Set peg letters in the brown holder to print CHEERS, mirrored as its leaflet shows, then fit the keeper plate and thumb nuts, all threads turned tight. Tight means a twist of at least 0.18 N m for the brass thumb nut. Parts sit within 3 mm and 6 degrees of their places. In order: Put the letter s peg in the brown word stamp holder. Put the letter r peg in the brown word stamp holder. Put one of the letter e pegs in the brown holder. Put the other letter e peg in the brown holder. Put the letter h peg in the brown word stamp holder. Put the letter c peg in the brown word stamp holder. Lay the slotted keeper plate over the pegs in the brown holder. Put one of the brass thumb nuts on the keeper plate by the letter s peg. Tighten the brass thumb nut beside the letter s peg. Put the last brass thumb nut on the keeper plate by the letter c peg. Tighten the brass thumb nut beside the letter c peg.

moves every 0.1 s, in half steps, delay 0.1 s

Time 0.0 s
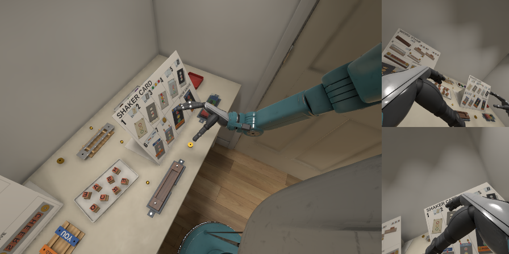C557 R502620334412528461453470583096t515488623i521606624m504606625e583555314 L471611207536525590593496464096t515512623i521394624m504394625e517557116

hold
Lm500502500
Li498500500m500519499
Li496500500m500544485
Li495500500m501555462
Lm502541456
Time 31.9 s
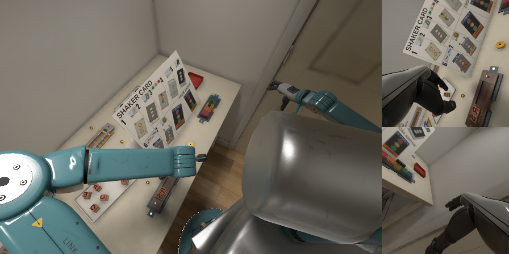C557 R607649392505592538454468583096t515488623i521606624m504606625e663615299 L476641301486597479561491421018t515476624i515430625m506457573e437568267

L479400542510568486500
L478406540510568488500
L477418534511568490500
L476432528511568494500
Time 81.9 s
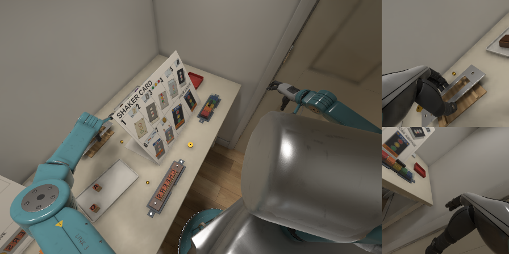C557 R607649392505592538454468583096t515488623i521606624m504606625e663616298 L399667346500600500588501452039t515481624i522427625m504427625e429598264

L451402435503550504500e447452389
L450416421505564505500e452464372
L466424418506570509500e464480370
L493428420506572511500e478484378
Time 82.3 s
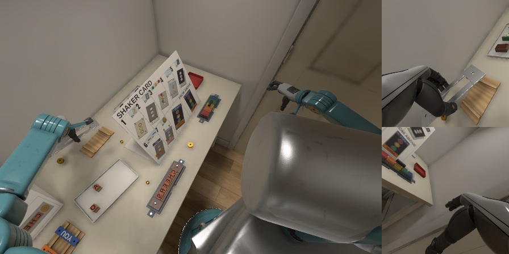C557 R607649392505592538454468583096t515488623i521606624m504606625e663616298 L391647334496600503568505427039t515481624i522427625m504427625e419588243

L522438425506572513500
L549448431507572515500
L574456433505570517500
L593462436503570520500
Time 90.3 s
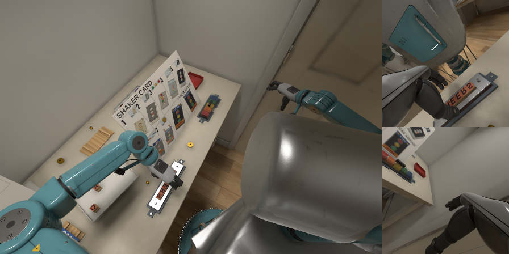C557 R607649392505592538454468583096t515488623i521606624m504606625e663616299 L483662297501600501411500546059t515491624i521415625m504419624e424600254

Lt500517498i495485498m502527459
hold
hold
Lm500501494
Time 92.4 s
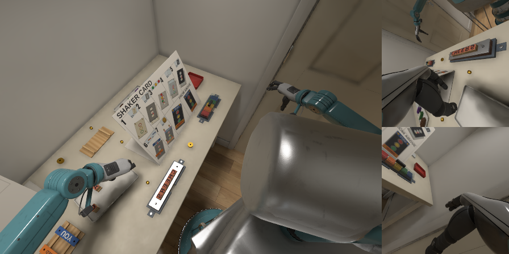C557 R607649392505592538454468583096t515488623i521606624m504606625e663616298 L441657305481594529418501443023t515480624i516427625m506456573e417596211

L402498518518432487500t500499500i499500500m501500500
L402500518516432485500i500499500m500500501e502496489
L402504520513432482500m499500501e500500500
L402504522511434480500i500499500
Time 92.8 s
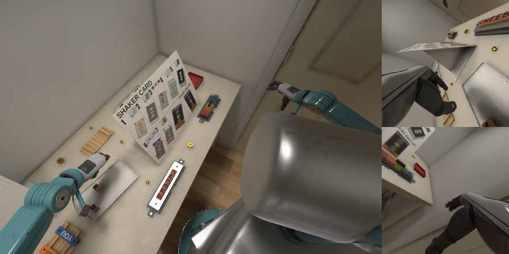C557 R607649392505592538454468583096t515488623i521606624m504606625e663616298 L420657309476592530456517412021t515478624i515428625m507456574e418597205

L402506522507434479500
L400508521504432475500
L402510522500432474500
L404512522493434473500
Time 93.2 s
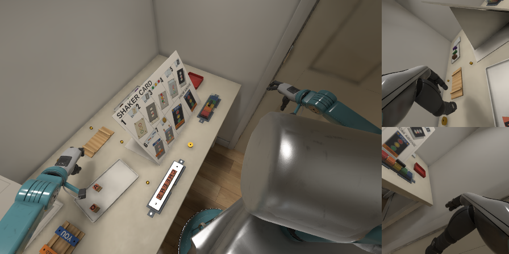C557 R607649392505592538454468583096t515488623i521606624m504606625e663616299 L399658313478595524505526403022t515479624i515427625m506456575e417599209

L406514522489434471500
L408516521485436472500
L416518522484440476500
L428522520485448480500e510502600
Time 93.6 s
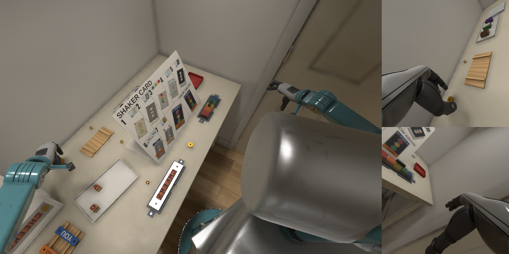C557 R607649392505592538454468583096t515488623i521606624m504606625e663616299 L380661317491599510553513416022t515479624i515427625m506456575e416601223

L455532511488466488500
L481536505493484495500
L496534503
L499520504
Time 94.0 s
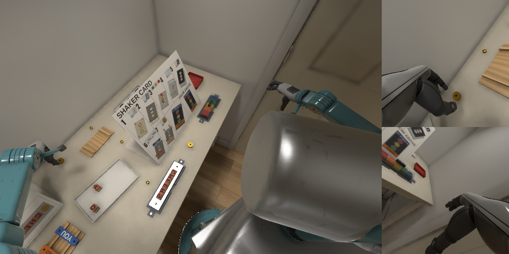C557 R607649392505592538454468583096t515488623i521606624m504606625e663616299 L370667319500600500574500433022t515479624i515427625m506456575e419603238

L500512502
hold
L500502500500498500500
hold
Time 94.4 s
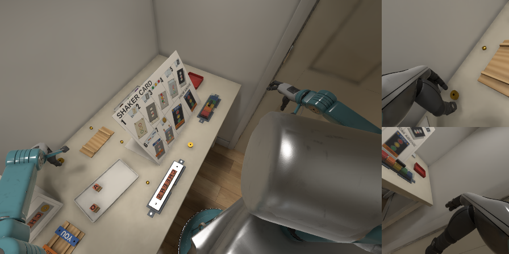C557 R607649392505592538454468583096t515488623i521606624m504606625e663616299 L369670319500600500574500433022t515479624i515427625m506456575e419605239

hold
L497506505
L493514509
L492522512
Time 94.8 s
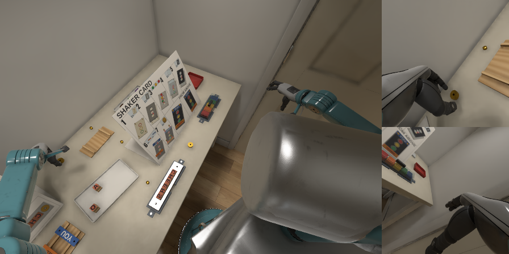C557 R607649392505592538454468583096t515488623i521606624m504606625e663616299 L369670319500600500575500434022t515479624i515427625m506456575e419605240

L493526509
L497526505
L498522500t500498500i500502500
L500516500t500495500i500504500
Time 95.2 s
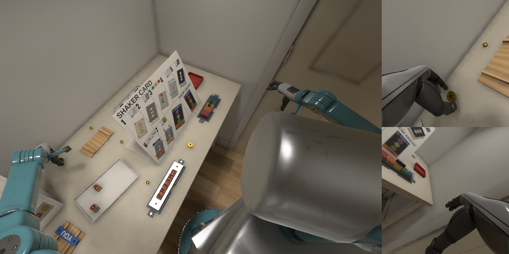C557 R607649392505592538454468583096t515488623i521606624m504606625e663616299 L368675321500600500575500433022t515479624i515427625m506456575e421608244

L500510500i500504500
Lt500496500i500504500
Lt500496500i500504500
Li500504500
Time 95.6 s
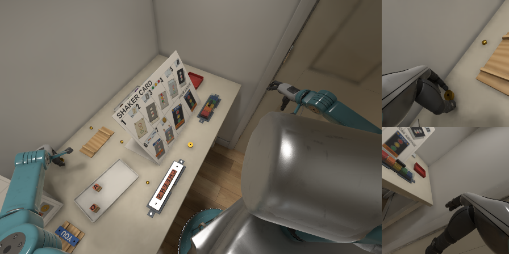C557 R607649392505592538454468583096t515488623i521606624m504606625e663616299 L368677321500600500575500433016t515474624i516430625m506456575e422609245

Lt500497500i500505500
Lt500496500i500505500
Li500505500
Lt500499499i500502499
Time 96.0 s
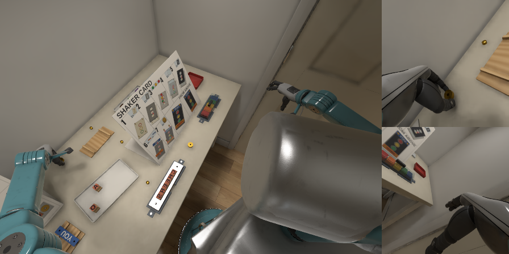C557 R607649392505592538454468583096t515488623i521606624m504606625e663616299 L368677321500600500575500433011t515471624i516434626m506456575e422609245

Lt500496499i500506498m500500498
Lt501492498i501510497m500500497
Lt501490497
L500496500t501490497m500500497
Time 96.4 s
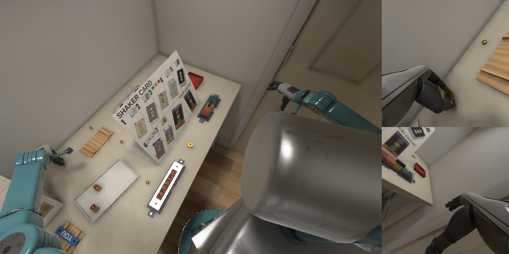C557 R607649392505592538454468583096t515488623i521606624m504606625e663616299 L368678321500600500575500433010t515471624i515436625m506456573e422609245

L500470500i501509498m500500497
L502436500500502502500m500500497
L517410495503510506500t500491498m500500497
L536406486508524509500e475452423
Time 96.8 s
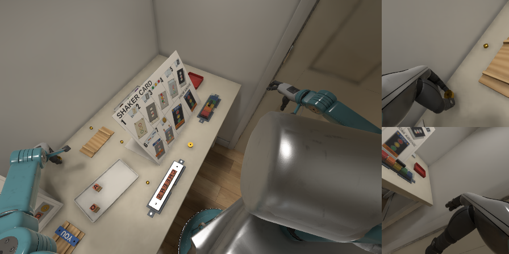C557 R607649392505592538454468583096t515488623i521606624m504606625e663616299 L368671321499600500574501433009t516470624i515436625m506456570e420606242

L562432473513542518500i502510497m500500497
L586464466514556526500
L597484462513564528500m500500497
L601488461511568529500
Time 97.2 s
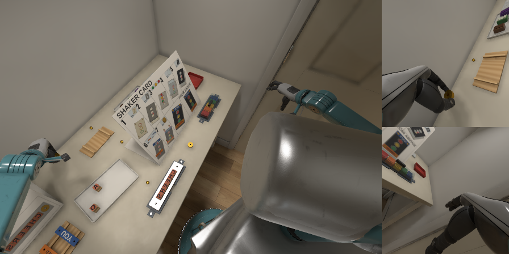C557 R607649392505592538454468583096t515488623i521606624m504606625e663616299 L379657317487599510553515416009t515470624i516436625m506456566e416599222

L605490458507568529500m500500497
L605492458501568528500
L607494460494570523500
L607496460489572522500
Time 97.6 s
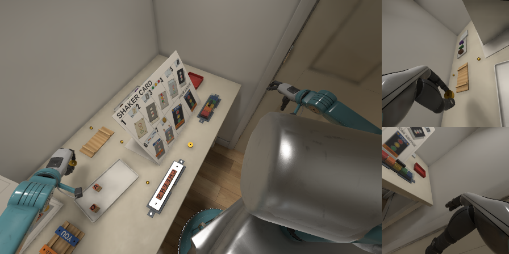C557 R607649392505592538454468583096t515488623i521606624m504606625e663616298 L400654309474594524503526403009t515470624i516437625m506456563e418598204

L607498460487572518500
L607500460484572515500
L607502462482572513500
L605504462480572511500
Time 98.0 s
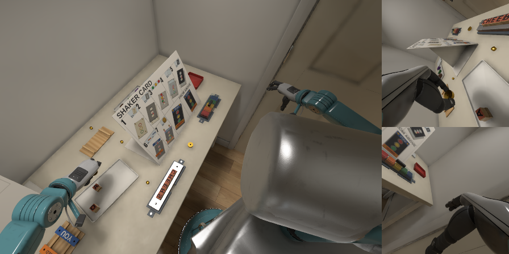C557 R607649392505592538454468583096t515488623i521606624m504606625e663616298 L422653300474592529452514413009t515470624i516437625m506456563e420596196

L605506462475570508500e490490528
L603506463475570506500
L600508465472570503500
L600512465471570499500
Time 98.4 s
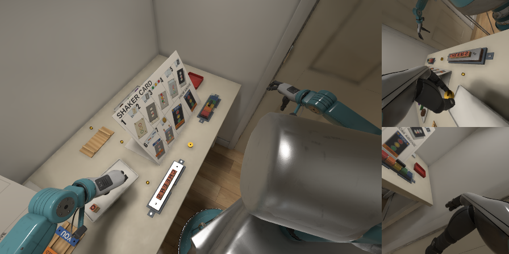C557 R607649392505592538454468583096t515488623i521606624m504606625e663616299 L444654292481595526416497446009t515470624i516437625m506456563e419594200

L598516466469570495500
L594518468468568493500
L586518471470562491500
L577520475476554490500
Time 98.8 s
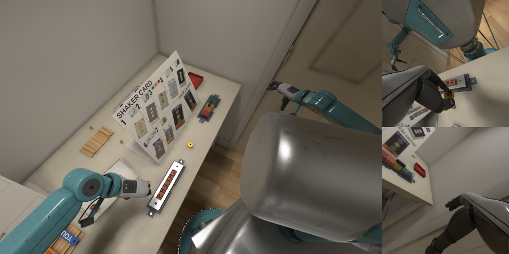C557 R607649392505592538454468583096t515488623i521606624m504606625e663616299 L465657284492599512400493495009t515470624i516437625m506456563e416595217

L550530484485536492500
L525536490491518495500e506514536
L510530496495506497500
L504520499500502498500
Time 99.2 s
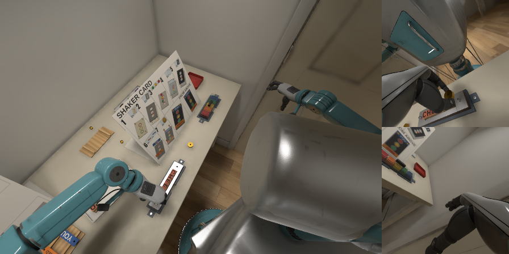C557 R607649392505592538454468583096t515488623i521606624m504606625e663616299 L476663280499600500403499523009t515470624i516436625m506456563e417599231

L502512500
L500506500500502500500
hold
L500500500500500500500
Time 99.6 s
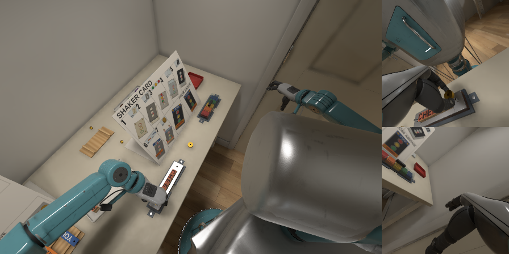C557 R607649392505592538454468583096t515488623i521606624m504606625e663616299 L477666280500600500403500524009t515470624i516437625m506456563e417600232

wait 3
L498500498
L494500499
L489502498t502490497m500499500
L488502498500500498500
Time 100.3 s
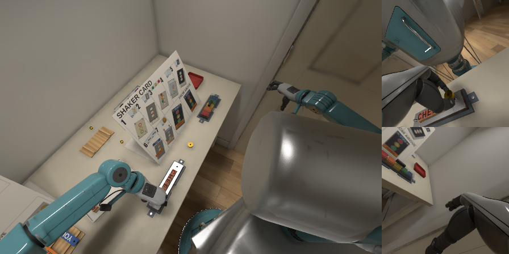C557 R607649392505592538454468583096t515488623i521606624m504606625e663616299 L476666279500600500403500525009t515470624i516437625m506456563e417600231

L489502498
L494504499
L498506498
L500508500
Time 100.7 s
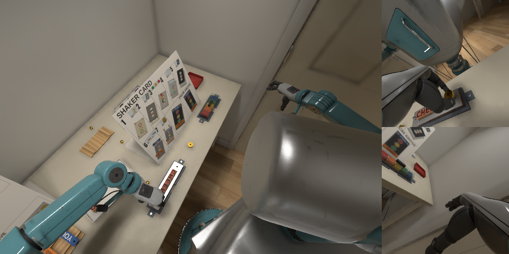C557 R607649392505592538454468583096t515488623i521606624m504606625e663616298 L474667279501600500403501525009t516470624i516436625m506455563e417600230

L500506500
L500508500t500490498
L500508500
L500508500
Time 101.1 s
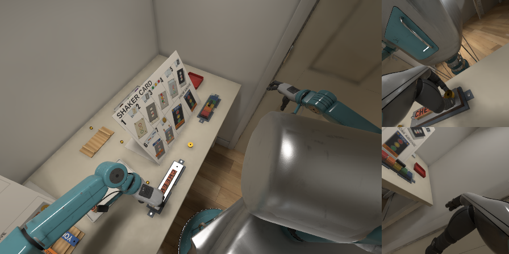C557 R607649392505592538454468583096t515488623i521606624m504606625e663616299 L474668279501600500403501525009t516470624i516436625m506455563e417601230

L500506500
L500506500
L500504500
hold
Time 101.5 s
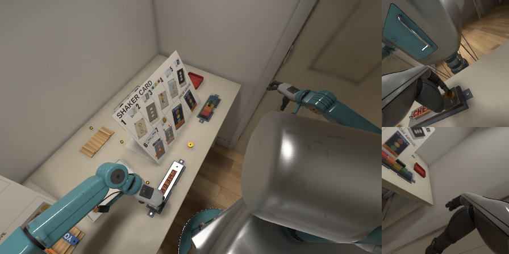C557 R607649392505592538454468583096t515488623i521606624m504606625e663616299 L474670279501600500403501525009t516470624i516436625m506455563e417602230

L500502500
hold
hold
Lt500494499i501505499
L500500500t500499500i500501500
Lt500501500i500499500
L500500498500498502500t500502500i500499500
Lt500502500i500498500
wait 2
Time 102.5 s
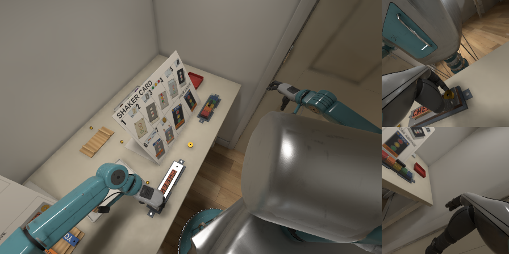C557 R607649392505592538454468583096t515488623i521606624m504606625e663616299 L474670279500600500403500524013t516473625i516434626m506455563e417602230

L500500500t500501500m500501503
Lm500501506
Lt500494500i500505500m500501511
hold
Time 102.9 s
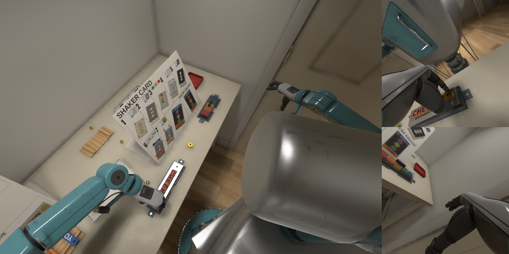C557 R607649392505592538454468583096t515488623i521606624m504606625e663616299 L474670279500600500403500524014t516473625i516433626m506456567e417601230

Li500506500
Lt500497499i500504499
Lt500493498i501507498m500500498
Lt500491497i501509497m500500497
Lm500500497
Lt500490497i501510497m500500497
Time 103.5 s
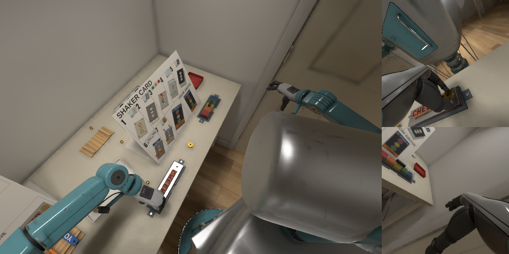C557 R607649392505592538454468583096t515488623i521606624m504606625e663616299 L474670279500600500403500524009t515470624i515436626m506456572e417602230

Lm500500497
Lm500500497
hold
Lm500500497
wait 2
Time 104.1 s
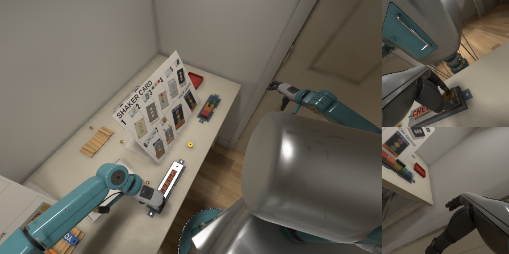C557 R607649392505592538454468583096t515488623i521606624m504606625e663616299 L474670279500600500403500524009t515470624i515436626m506456567e417602230

Lm500500497
hold
hold
Lm500499498
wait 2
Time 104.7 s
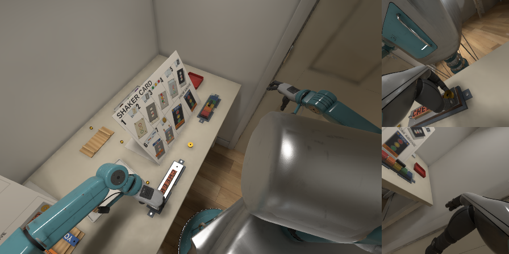C557 R607649392505592538454468583096t515488623i521606624m504606625e663616299 L474670279500600500403500524009t515470624i515436626m507456563e417602230

Lt501496499i501503499m500501502
Lt500504500i500496500m500501503
Lt500505500i500495500m500501504
Lm500500503
Lt501502500i499498500
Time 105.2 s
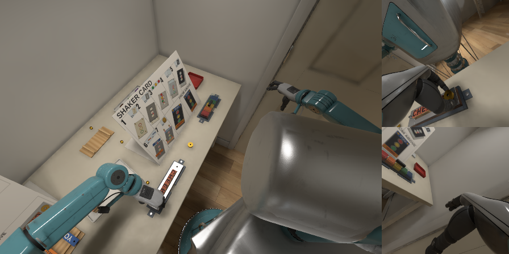C557 R607649392505592538454468583096t515488623i521606624m504606625e663616299 L474670279500600500403500524015t515474624i515432626m507456566e417602230

Lm500500502
Lt502499500i500501500
Lt501495500i500505500m500500502
Lt500490499i501510499
Lt500488498i501513498
Lt498490498i502511498m500500501
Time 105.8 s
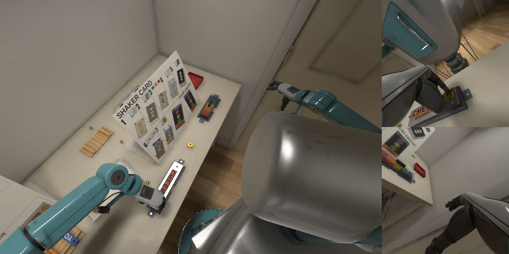C557 R607649392505592538454468583096t515488623i521606624m504606625e663616299 L474670279500600500403500524011t517471624i515435626m507456569e417601230

Lt497490498
Lt497490498i503510497
Lt496489498i504510497
Lt495488498i505511497
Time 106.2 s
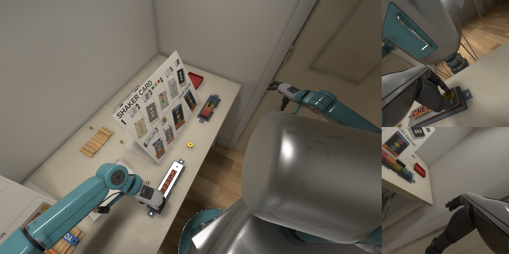C557 R607649392505592538454468583096t515488623i521606624m504606625e663616299 L474670279500600500403500524009t514470625i517437626m507456569e417601230

Lt495487498i505512497
Lt496486498i504512497m500500501
Lt498486498i502513497
hold
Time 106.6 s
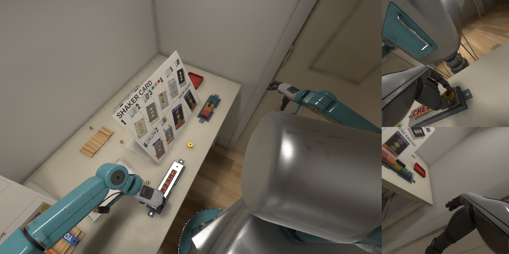C557 R607649392505592538454468583096t515488623i521606624m504606625e663616299 L474670279500600500403500524005t505468625i525439626m507456570e417601230

Lt497497499i503502499
Lt495500499i504499499
Lt496501500i504498500
Lt500504500i499495500
